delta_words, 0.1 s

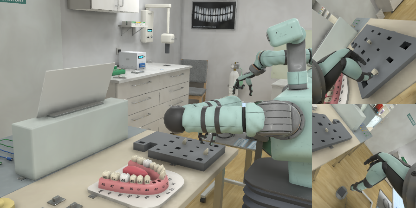R 436 310 1606, 1 100 0, -91 1 42, 48, tips 13 -2 104, 13 80 105, 5 37 62. L 223 466 1310, 0 100 0, 84 0 -54, 18, tips 12 -18 104, 13 -60 105, 5 -37 62. Base. Camera 556, 1 23 97, 100 -2 0

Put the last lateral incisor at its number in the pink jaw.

R near 1 close 1t500500500i500500500m500500499 L right 1 down 5 ccw 1 close 1t500500500i500501500m500500500 B500500500
